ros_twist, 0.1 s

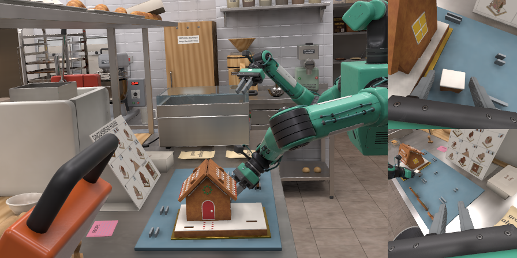R 530 -351 328, 46 67 -58, 82 -57 0, 22. L 583 198 41, 72 19 -67, 25 -97 0, 66. Base. Camera 493 1798 582, 11 -98 -19, -99 -11 -5

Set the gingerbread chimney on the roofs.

right_twist: {linear: {x: 0.000, y: 0.000, z: 0.000}, angular: {x: 0.00, y: 0.00, z: 0.00}}
right_gripper: {position: 0.022}
left_twist: {linear: {x: 0.000, y: 0.008, z: -0.002}, angular: {x: -0.07, y: -0.03, z: -0.01}}
left_gripper: {position: 0.026}
cmd_vel: {linear: {x: 0.000, y: 0.000}, angular: {z: 0.00}}
